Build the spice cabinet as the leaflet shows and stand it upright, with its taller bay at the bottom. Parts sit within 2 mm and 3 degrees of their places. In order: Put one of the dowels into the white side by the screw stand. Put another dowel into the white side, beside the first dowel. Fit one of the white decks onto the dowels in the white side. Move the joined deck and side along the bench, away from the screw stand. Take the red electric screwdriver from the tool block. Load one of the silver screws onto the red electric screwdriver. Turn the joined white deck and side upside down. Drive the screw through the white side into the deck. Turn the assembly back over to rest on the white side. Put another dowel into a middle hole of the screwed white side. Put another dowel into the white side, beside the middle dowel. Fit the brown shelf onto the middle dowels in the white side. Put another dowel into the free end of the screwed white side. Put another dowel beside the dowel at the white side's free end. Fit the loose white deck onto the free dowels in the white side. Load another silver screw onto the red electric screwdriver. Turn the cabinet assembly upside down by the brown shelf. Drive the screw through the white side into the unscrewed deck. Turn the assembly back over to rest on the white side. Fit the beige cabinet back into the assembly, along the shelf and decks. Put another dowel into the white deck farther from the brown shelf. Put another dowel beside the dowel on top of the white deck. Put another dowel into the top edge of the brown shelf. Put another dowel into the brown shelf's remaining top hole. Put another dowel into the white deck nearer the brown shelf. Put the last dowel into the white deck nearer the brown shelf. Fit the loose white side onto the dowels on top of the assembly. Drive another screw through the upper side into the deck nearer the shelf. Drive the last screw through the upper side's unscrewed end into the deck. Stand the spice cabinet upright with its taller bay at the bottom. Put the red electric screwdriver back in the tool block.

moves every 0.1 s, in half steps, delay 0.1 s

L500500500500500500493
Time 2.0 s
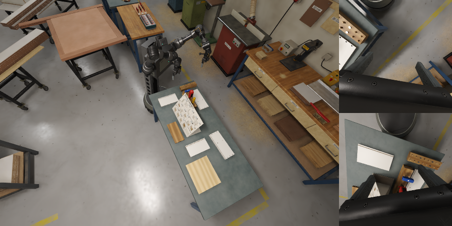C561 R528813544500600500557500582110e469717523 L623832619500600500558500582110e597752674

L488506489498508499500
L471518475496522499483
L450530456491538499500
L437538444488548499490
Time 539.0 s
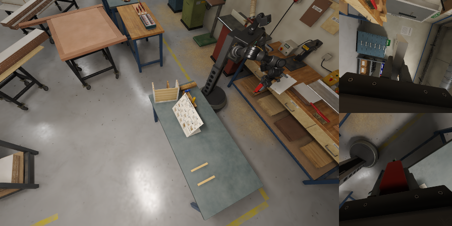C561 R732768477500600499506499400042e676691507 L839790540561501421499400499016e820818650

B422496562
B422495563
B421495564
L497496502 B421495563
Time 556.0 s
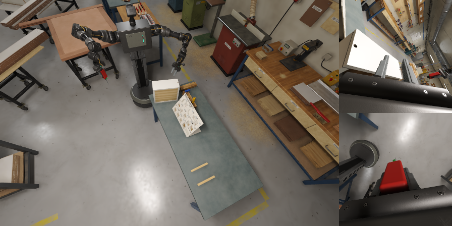C561 R343768501500600499459499409042e306691551 L518798540456516411431431522034e560770662

L501482492501540454500
L503484491499540453509
L503488491501540454500
L505490491501540454504e503458442
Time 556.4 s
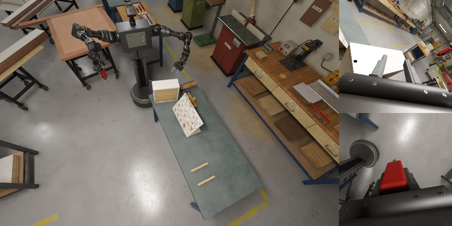C561 R343768501500600499459499409042e306691551 L519795538442532425421456543043e561764654

L504492493503540454500
L507494492501540452505
L509496492503540453500
L509500492503540453504
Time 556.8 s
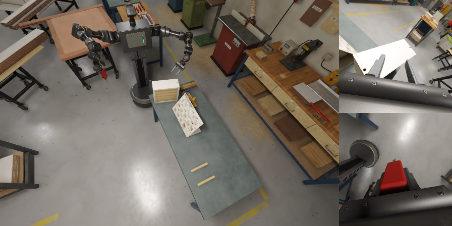C561 R343768501500600499459499409042e306691551 L520793536437552442426480564052e561754641

L511502491505538453500
L511504491506538451504
L514506490508538452500
L514510490510538453500
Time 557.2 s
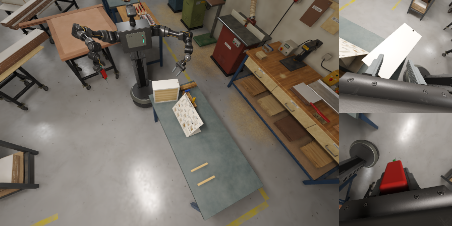C561 R343768501500600499459499409042e306691551 L523794534444573460441499581060e556743625

L516514489512536451500
L518522489515534450500
L522534486517532449500e433434412
L522548484519530449500e426442414
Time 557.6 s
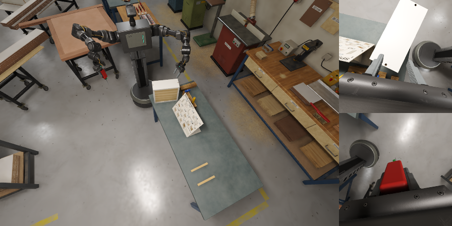C561 R343768501500600499459499409042e306691551 L527799532467593482466506594060e546730609

L525562483522526448500e415458408
L525570483520520452500
L522568486518516460500
L516560491514510471500
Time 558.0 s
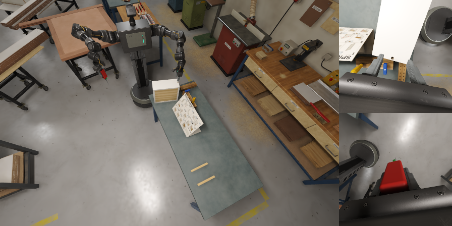C561 R342768501500600499459499409042e306691551 L531810529492600496480502598060e530726592

L508554496508506484500
L504542499
L501526503
hold
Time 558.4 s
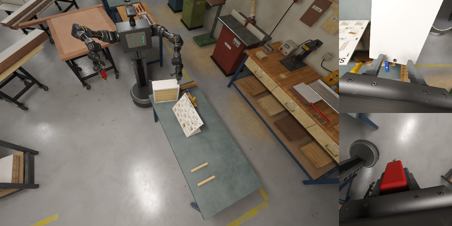C561 R343768501500600499459499409042e306691551 L532818528499600500482500598060e526730588

hold
hold
hold
L499506502
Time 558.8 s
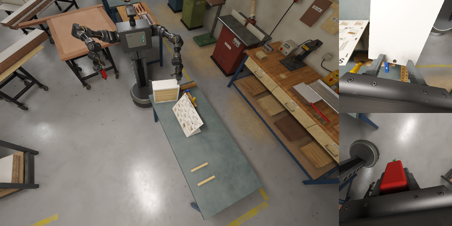C561 R342768501500600499459499409042e306691551 L532818528499600499482500598060e527731588

L501512503
L501516503
L502514501
L500516500
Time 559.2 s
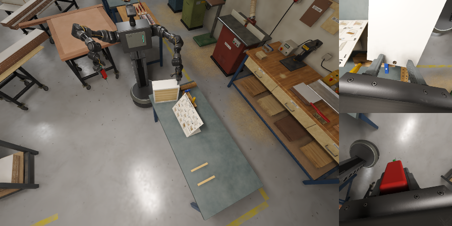C561 R343768501500600499459499409042e306691551 L532821528499600499482501598060e527732588

L500518500
L500524500
L500530500
L500534500
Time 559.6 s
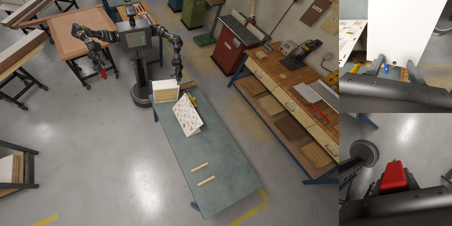C561 R342767501500600499459499409042e306691551 L532821528499600499482500598060e526733587

L500538500
L500540500
L500542500
hold
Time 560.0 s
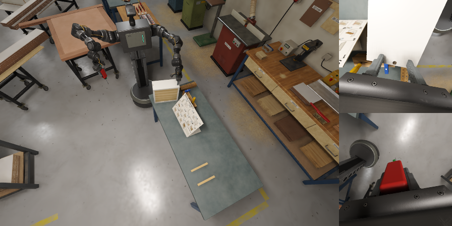C561 R342767502500600499459499409042e306691551 L532821528499600499482500598060e526733587

L500544500
hold
L500544500
hold
L500546500
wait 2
L500508500
L498472499
L484450497499500502500
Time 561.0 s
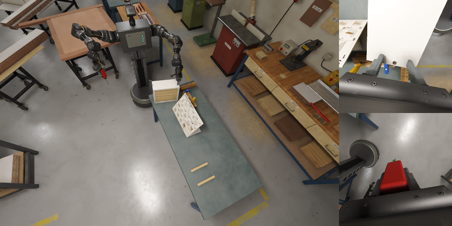C561 R342768501500600499459499409042e306692552 L532821528499600500482500598060e526732587

L462440494497500503500
L425464492497500508500
L396486484497500509500
L381502479498500512500
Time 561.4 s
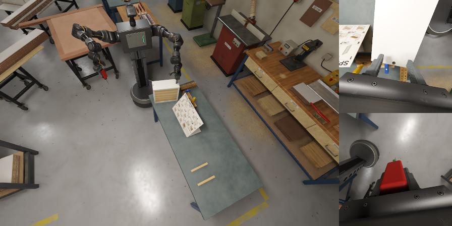C561 R342767501500600499459499409042e306691551 L522813527495600499482500598060e524727587

L377506476497500514500
L377506476499500515500
L376506479499500515500
L374502481497500514500
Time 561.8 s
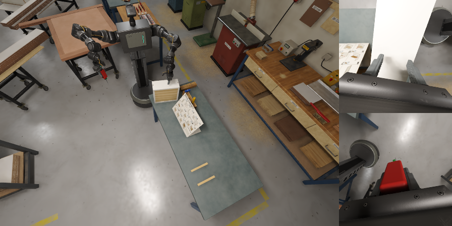C561 R343768500500600499459499409042e306691551 L495814521486599498482500598060e518729582

L374502481497500514500
L377502477497500514500
L385504478497500514500
L406510483498500512500
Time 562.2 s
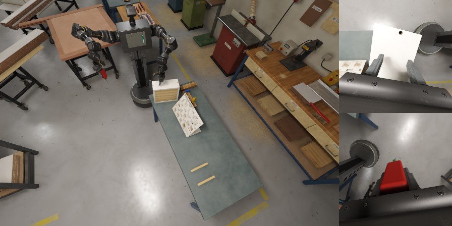C561 R342768501500600499459499409042e306691551 L473814517478597496482500598060e509732576

L432516488497502508500
L464526494
L485532499499500502500
L499524502
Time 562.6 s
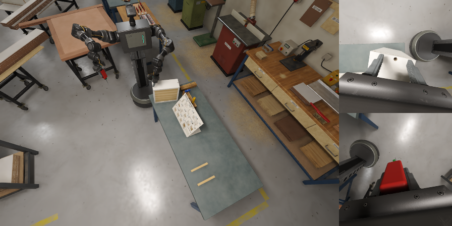C561 R342768501500600499459499409042e306691551 L461818515474596496483500599060e504737573

hold
hold
hold
L502504501
L502510501
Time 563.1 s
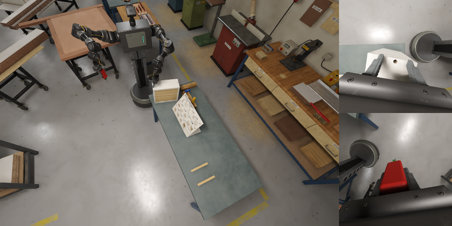C561 R342768501500600499459499409042e306691551 L461820515473596495483500598060e504737573

L502516501
L502520501500500500500
L502526501
L502530501
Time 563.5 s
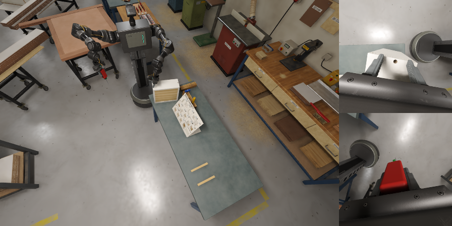C561 R342767501500600499459499409042e306691551 L461821515473596495483500598060e504738573

L502534501
L502536501
L502538501
L502540501
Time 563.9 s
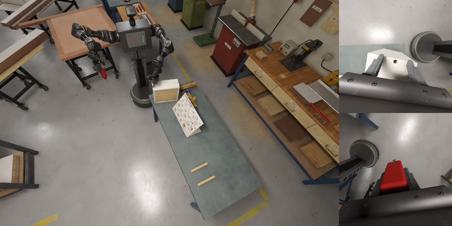C561 R342767502500600499459499409042e306691551 L461821515473596495483500598060e504738573

L502542501
hold
L504544501
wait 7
L502510501
L502480501
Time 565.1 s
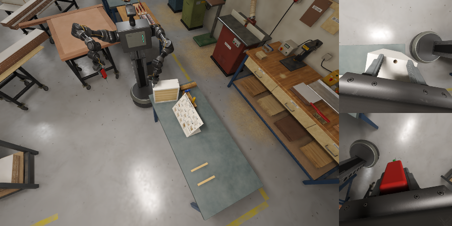C561 R342767502500600499459499409042e306691551 L461821515473596495483500598060e504738573

L502454501
L502438501
L498446506
L498462506
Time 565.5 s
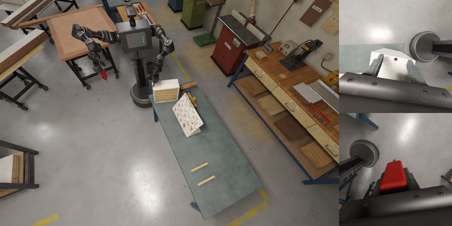C561 R343768500500600499459499409042e306691551 L461813515473596495482500598060e504732574

L499480502
hold
L501502496
hold
